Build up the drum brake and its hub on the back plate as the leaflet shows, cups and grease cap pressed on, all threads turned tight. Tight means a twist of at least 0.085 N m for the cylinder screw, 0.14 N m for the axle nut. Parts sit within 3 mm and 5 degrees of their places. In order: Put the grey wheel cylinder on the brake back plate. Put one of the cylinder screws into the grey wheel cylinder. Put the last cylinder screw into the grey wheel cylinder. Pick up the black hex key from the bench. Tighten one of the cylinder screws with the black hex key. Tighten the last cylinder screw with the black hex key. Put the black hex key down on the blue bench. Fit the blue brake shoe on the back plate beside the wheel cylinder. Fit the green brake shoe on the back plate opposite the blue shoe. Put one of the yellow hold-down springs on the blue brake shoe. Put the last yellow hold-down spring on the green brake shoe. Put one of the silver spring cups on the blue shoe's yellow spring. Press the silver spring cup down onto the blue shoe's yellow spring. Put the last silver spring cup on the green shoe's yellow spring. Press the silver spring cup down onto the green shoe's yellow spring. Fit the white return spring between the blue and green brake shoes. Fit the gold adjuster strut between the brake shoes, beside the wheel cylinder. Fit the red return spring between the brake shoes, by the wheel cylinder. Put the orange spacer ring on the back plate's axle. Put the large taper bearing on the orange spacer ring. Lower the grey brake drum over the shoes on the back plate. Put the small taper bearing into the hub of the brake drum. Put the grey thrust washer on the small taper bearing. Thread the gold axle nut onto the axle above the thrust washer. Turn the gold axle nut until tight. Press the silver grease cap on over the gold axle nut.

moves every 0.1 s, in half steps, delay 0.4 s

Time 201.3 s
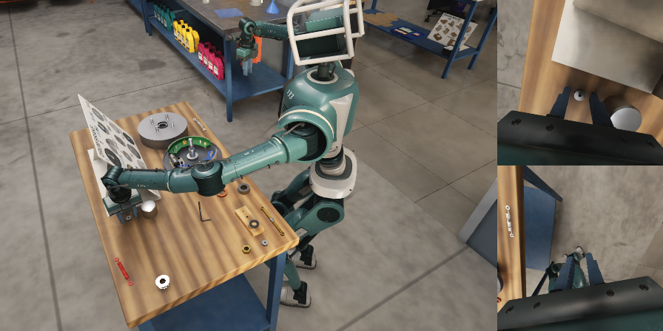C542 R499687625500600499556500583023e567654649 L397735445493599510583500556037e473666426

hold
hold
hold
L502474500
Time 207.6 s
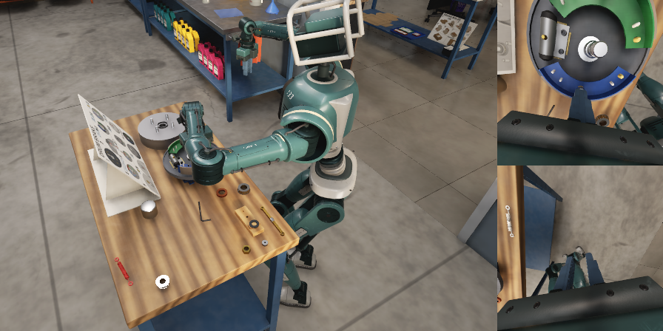C542 R499687625500600499556500583023e567654649 L454713497501600500586500550000e474654425

L500526500
L500512500e500496500
L500500500500500498527
L500496500
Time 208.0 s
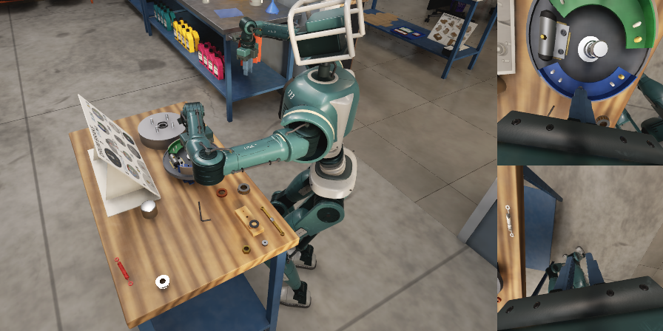C542 R500687625500600499556501583023e567654649 L454713497499600500586500550000e474654425

L498494500
hold
L500500500
L500510500
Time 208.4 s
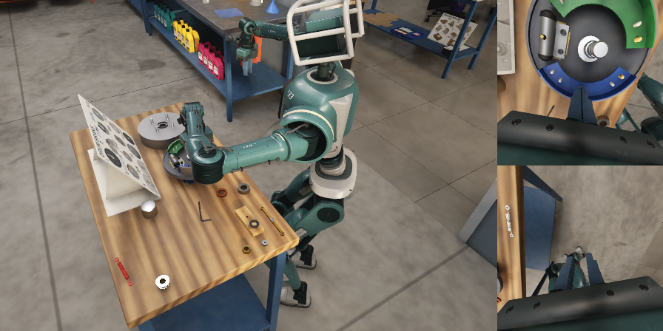C542 R499687625500600499556500583023e567654649 L454713497500600499586500550005e474653425

L500516500
L500512500
hold
hold
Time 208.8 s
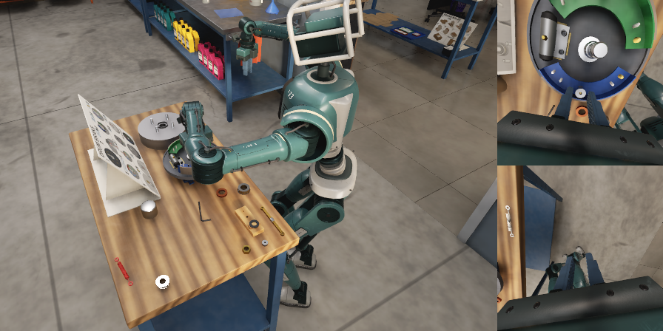C542 R499687625500600499556500583023e567654649 L454712497500600500586500550027e474653425

L500500500500500500473
hold
hold
hold
hold
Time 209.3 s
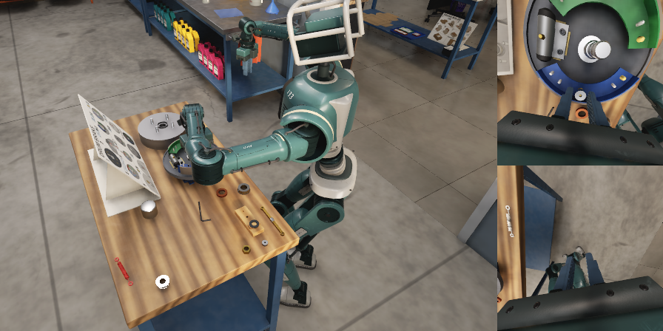C542 R499687625500600499556500583023e567654649 L454714497500600500586500550027e473654425

L500498498
L498496498
hold
L498494500
L498494500500500502500
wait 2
R493500475500506500500 L498494498500500500510
